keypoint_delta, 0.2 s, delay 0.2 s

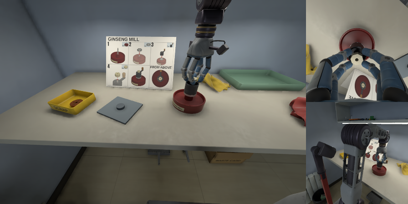R 173 180 407, 0 100 0, -87 0 -49, 23, tips 19 -19 146, 18 20 147, -18 20 147, -18 -20 147. Camera 317, 0 60 80, 100 0 0

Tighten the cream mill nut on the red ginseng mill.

R500500500469501510530500490t500506500i500494500m500495500r500505500
